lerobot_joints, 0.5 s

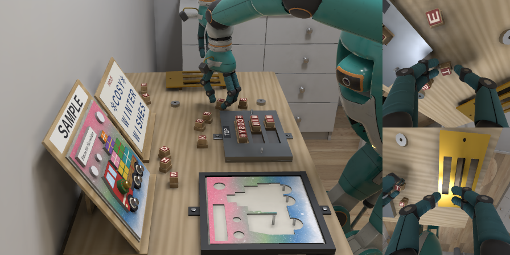R joints 130 83 -96 112 108 -82 144, 469 -253 954, 1 0 -100, -1 -100 0, 20, tips 0 -19 146, 12 18 147, -12 18 147. L joints 137 22 -106 80 -59 67 23, 471 -99 878, -1 0 -100, 61 -79 -1, 29, tips 0 24 145, 12 -22 147, -12 -22 147. Torso joints 398. Base. Camera 759 965 1408, -17 -86 -49, -98 20 -1
{"right_j1.pos": 129.6, "right_j2.pos": 83.3, "right_j3.pos": -96.0, "right_j4.pos": 112.4, "right_j5.pos": 108.3, "right_j6.pos": -82.5, "right_j7.pos": 144.1, "right_grip.pos": 16, "right_thumb_x.pos": 0.0, "right_thumb_y.pos": -19.0, "right_thumb_z.pos": 145.8, "right_index_x.pos": 11.5, "right_index_y.pos": 18.0, "right_index_z.pos": 146.6, "right_middle_x.pos": -11.5, "right_middle_y.pos": 18.0, "right_middle_z.pos": 146.5, "left_j1.pos": 137.5, "left_j2.pos": 22.3, "left_j3.pos": -106.2, "left_j4.pos": 79.6, "left_j5.pos": -59.2, "left_j6.pos": 66.5, "left_j7.pos": 22.7, "left_grip.pos": 23, "left_thumb_x.pos": 0.0, "left_thumb_y.pos": 23.8, "left_thumb_z.pos": 145.4, "left_index_x.pos": 11.5, "left_index_y.pos": -22.5, "left_index_z.pos": 146.6, "left_middle_x.pos": -11.5, "left_middle_y.pos": -22.2, "left_middle_z.pos": 146.7, "t1.pos": 397.6, "forward.pos": 0.0, "left.pos": 0.0, "turn_left.pos": 0.0}

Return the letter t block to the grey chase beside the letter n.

{"right_j1.pos": 129.6, "right_j2.pos": 83.3, "right_j3.pos": -96.0, "right_j4.pos": 112.4, "right_j5.pos": 108.3, "right_j6.pos": -82.5, "right_j7.pos": 144.1, "right_grip.pos": 16, "right_thumb_x.pos": 0.0, "right_thumb_y.pos": -19.8, "right_thumb_z.pos": 146.1, "right_index_x.pos": 11.5, "right_index_y.pos": 18.5, "right_index_z.pos": 147.3, "right_middle_x.pos": -11.5, "right_middle_y.pos": 17.8, "right_middle_z.pos": 146.5, "left_j1.pos": 137.5, "left_j2.pos": 22.3, "left_j3.pos": -106.2, "left_j4.pos": 79.6, "left_j5.pos": -59.2, "left_j6.pos": 66.6, "left_j7.pos": 22.7, "left_grip.pos": 14, "left_thumb_x.pos": 0.0, "left_thumb_y.pos": 17.5, "left_thumb_z.pos": 144.4, "left_index_x.pos": 11.5, "left_index_y.pos": -17.5, "left_index_z.pos": 145.6, "left_middle_x.pos": -11.5, "left_middle_y.pos": -16.2, "left_middle_z.pos": 145.8, "t1.pos": 397.6, "forward.pos": 0.0, "left.pos": 0.0, "turn_left.pos": 0.0}
